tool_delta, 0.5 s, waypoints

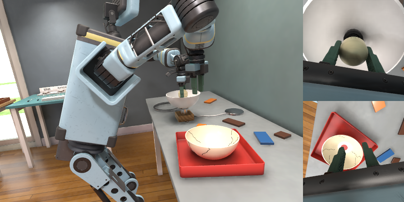R 188 193 823, 0 100 1, 71 -1 71, 40. L 165 285 1119, -1 100 1, 31 0 95, 55. Base. Camera 438, -3 26 96, 100 10 0

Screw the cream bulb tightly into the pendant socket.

R500500500 L500500500500499618496 B500500500
